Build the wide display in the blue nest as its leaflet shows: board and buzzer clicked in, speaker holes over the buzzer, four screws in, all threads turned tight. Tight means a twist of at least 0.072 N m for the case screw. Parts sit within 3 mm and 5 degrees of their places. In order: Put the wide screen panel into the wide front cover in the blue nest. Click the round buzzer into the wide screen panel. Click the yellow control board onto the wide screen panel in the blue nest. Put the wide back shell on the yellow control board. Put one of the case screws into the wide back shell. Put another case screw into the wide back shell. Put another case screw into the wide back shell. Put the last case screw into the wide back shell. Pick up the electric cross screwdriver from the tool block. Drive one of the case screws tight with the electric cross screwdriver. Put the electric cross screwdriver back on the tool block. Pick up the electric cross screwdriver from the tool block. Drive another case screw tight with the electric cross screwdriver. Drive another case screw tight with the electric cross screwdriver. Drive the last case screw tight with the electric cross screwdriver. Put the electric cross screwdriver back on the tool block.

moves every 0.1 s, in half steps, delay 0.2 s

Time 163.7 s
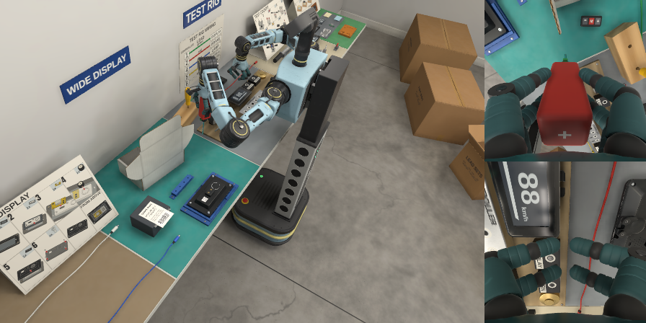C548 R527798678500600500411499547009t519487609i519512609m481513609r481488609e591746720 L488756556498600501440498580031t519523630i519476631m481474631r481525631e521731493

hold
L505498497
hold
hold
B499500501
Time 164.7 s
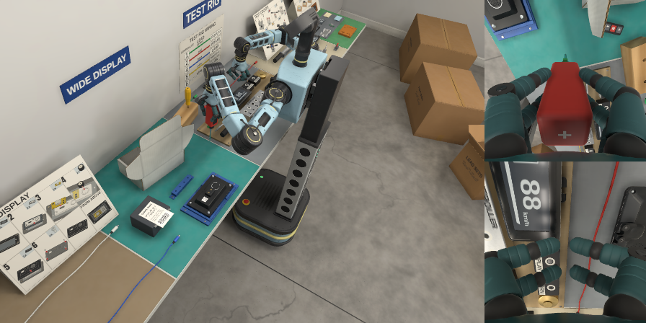C548 R526799675500600500410500543009t519487609i519512609m481513609r481488609e589746718 L496757546501600500428500569031t519523630i519476631m481474631r481525631e534732485

B463504561
B468504553
B477503540
B488502522
hold
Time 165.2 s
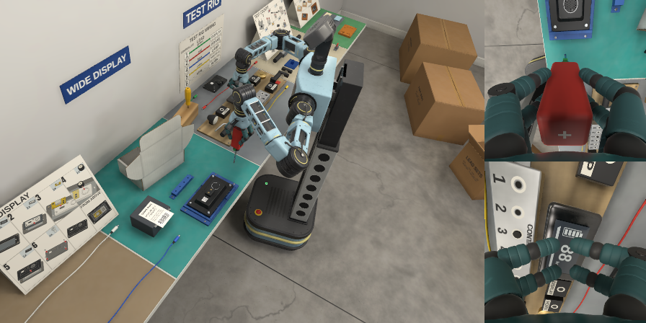C548 R528798646499600501403499523009t519487609i519512609m481513609r481488609e579746704 L526756514500600501415499552031t519523630i519476631m481474631r481525631e575732464

hold
hold
hold
hold
hold
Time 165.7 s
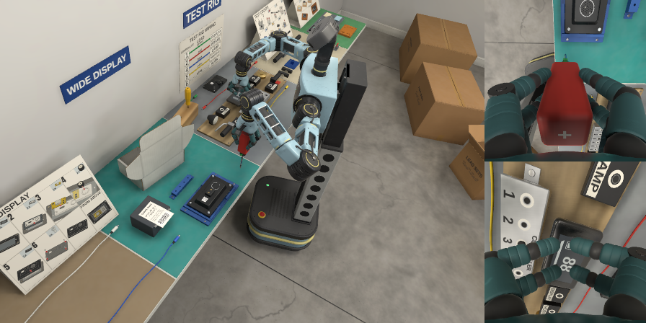C548 R527799642500600500402500520009t519487609i519512609m481513609r481488609e577746701 L531757510500600501413500549031t519523630i519476631m481474631r481525631e582732461

hold
hold
hold
hold
L503496499
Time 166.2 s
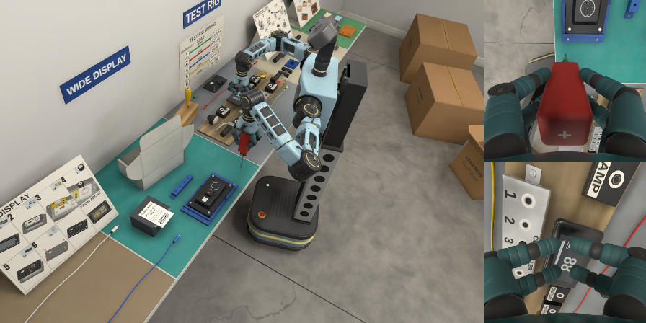C548 R528799642500600500402499520009t519487609i519512609m481513609r481488609e578746701 L531756510500600501413500549031t519523630i519476631m481474631r481525631e582732461

L495498490
L486502478
L470508456
L455512434
L438516409t499476491i501539479m501542477r501459477
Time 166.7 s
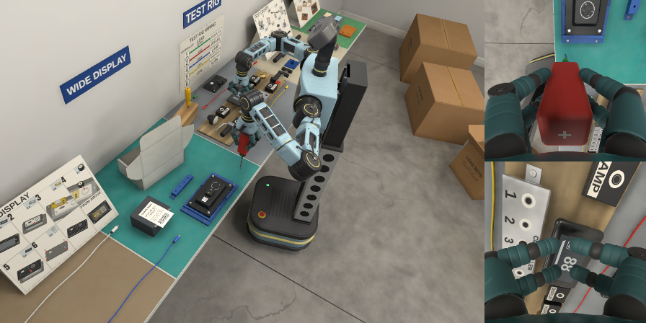C548 R528799642499600500402499520009t519487609i519512609m481513609r481488609e578746701 L530757508500600501413500549031t519523630i519476631m481474631r481525631e582732461

L425520390
L416522379
L414524374
L414524372
L417524377
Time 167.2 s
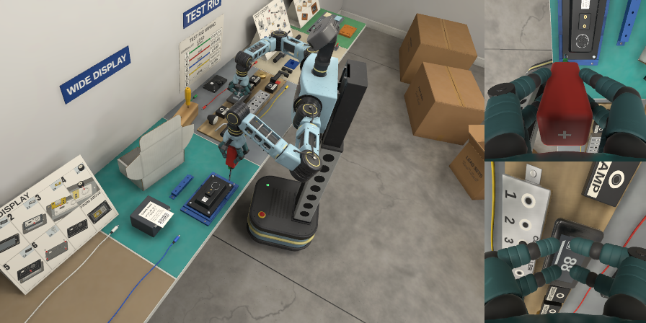C548 R528798642499600500402499520009t519487609i519512609m481513609r481488609e578746701 L517760491501600502413500549031t519524630i519476631m481474631r481525631e583732461

L428522393
L441520413
L459516440
L475510462
L489504482497500503500
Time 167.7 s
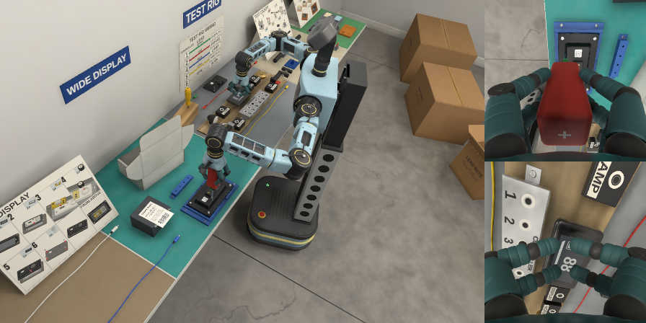C548 R528799642499600500402499520009t519487609i519512609m481513609r481488609e578746701 L501766467501600502413500549031t519524630i519476631m481474631r481525631e574732463

hold
hold
hold
hold
L504500499
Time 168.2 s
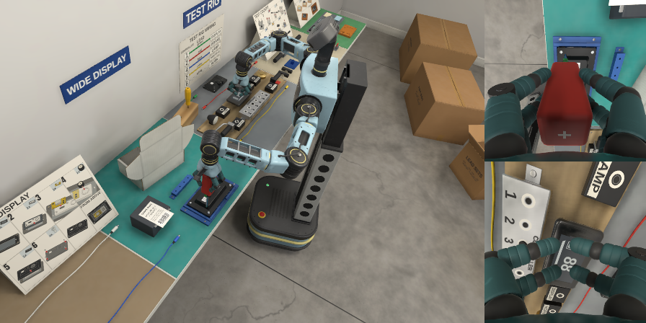C548 R528798642499600500402499520009t519487609i519512609m481513609r481488609e578746701 L497768462500600501413499549031t519524630i519476631m481474631r481525631e572732464

L505504497
L508508494501500498500
L511510493
L511514491501500496500
L511516493
L508516496503500499500
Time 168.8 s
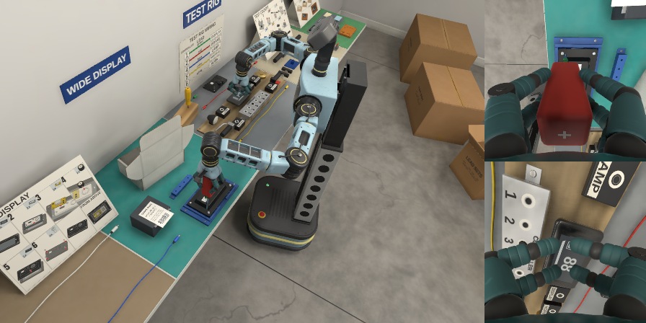C548 R528798642500600500402499520009t519487609i519512609m481513609r481488609e578746701 L498769461500600501413500549031t519524630i519476631m481474631r481525631e572732463

L504514499
L504514501
L504514501
L504512501
L502514501
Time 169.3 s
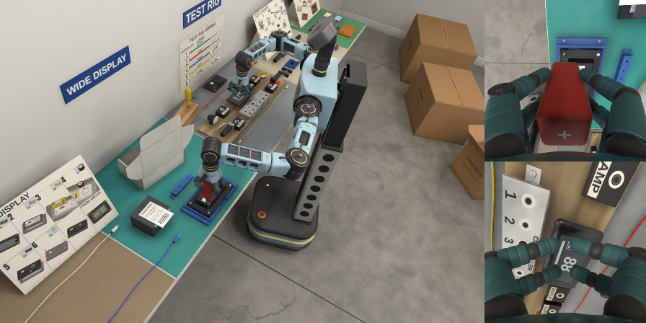C548 R528799642500600500402499520009t519487609i519512609m481513609r481488609e578746701 L499773460502600502413500549031t519524630i519476631m481474631r481525631e573732463

hold
L501516498
hold
hold
Lt500475489m500541478r500460479
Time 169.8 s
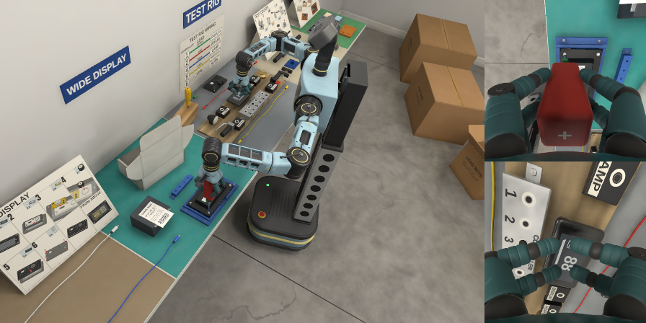C548 R528799643499600500402499520009t519487609i519512609m481513609r481488609e577746701 L499774460501600502413500549031t519523630i519476630m481474631r481525630e573732463

hold
L501516498
hold
hold
hold
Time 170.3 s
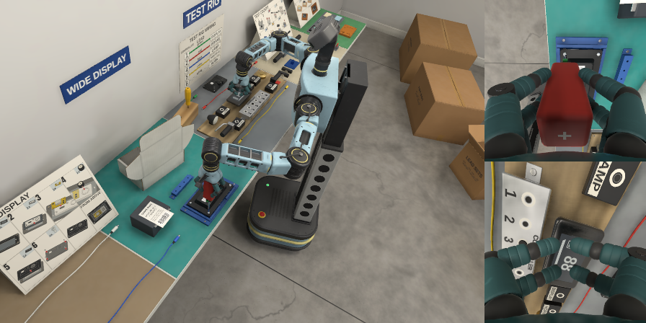C548 R528799643499600500402499520009t519487609i519512609m481513609r481488609e577746701 L499774460501600502413500549031t519523629i519476630m481474631r481525630e573732463

hold
L501516498
hold
hold
hold
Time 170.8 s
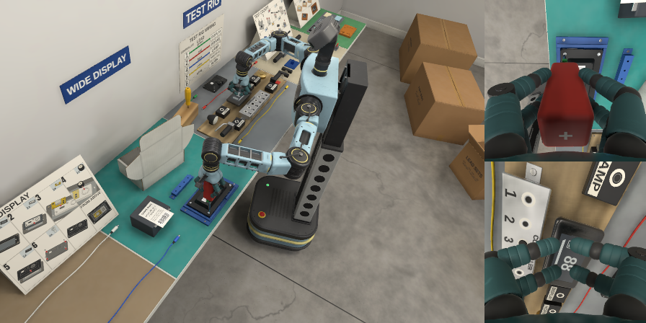C548 R528799643499600500402499520009t519487609i519512609m481513609r481488609e577746701 L499774460501600502413500549031t519523629i519476630m481474631r481525631e573732463

hold
L501512498
L503510499
hold
hold
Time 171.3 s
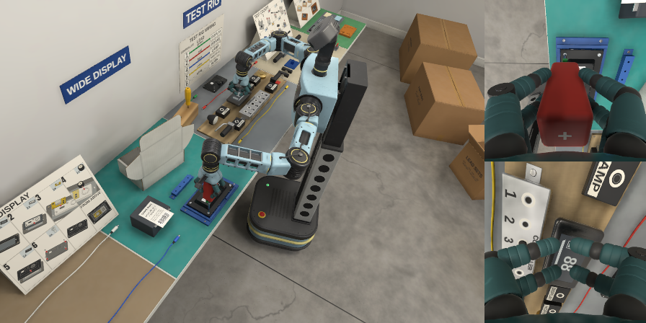C548 R528799642499600500402499520009t519487609i519512609m481513609r481488609e577746701 L499775460501600502413500549031t519523629i519476630m481474631r481525631e573732463

hold
hold
hold
hold
hold
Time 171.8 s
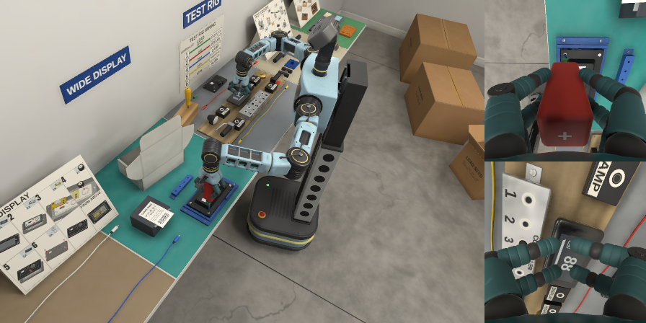C548 R528798642499600500402499520009t519487609i519512609m481513609r481488609e578746701 L499775460501600502413500549031t519523629i519476630m481474631r481525631e573732463

hold
hold
hold
hold
hold
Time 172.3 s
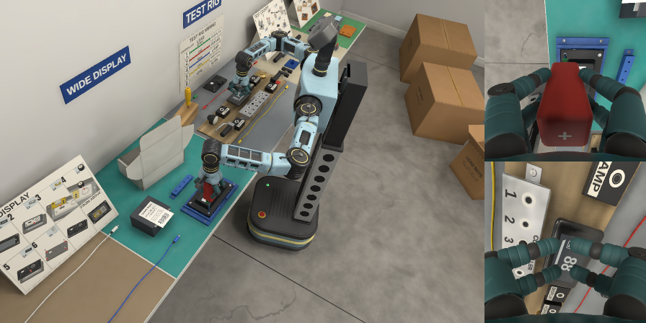C548 R528798642499600500402499520009t519487609i519512609m481513609r481488609e578746701 L499775460501600502413500549031t519523629i519476630m481474631r481526631e574732463

hold
hold
hold
hold
hold
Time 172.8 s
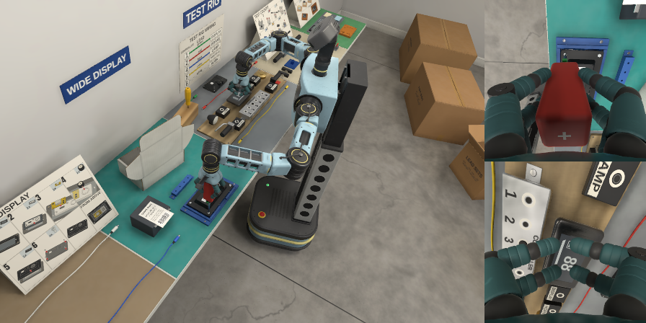C548 R528798642499600500402499520009t519487609i519512609m481513609r481488609e577746701 L499775460501600502412500548030t520522629i519476630m481475631r481526631e574732463

hold
hold
hold
hold
hold
